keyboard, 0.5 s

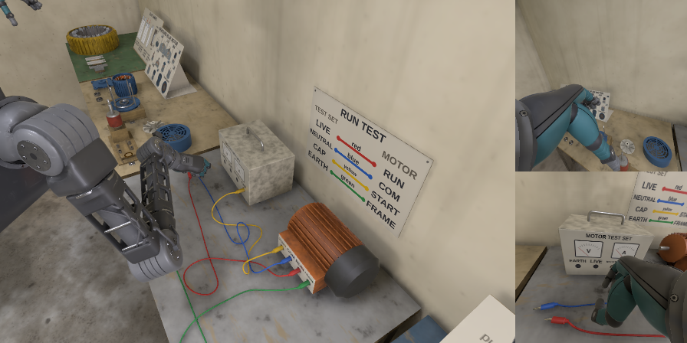R -221 750 880, -3 90 43, 100 0 9, 12, tips 17 28 107, 17 66 108, 7 44 74, -10 40 66. L -751 279 1121, 51 86 7, -24 22 -95, 96, tips 15 12 123, 21 -106 124, 4 -106 125, -13 -107 122. Base. Camera 840, 0 65 76, 100 0 0

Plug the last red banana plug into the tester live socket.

R> a21 f31 w10 q11 x1
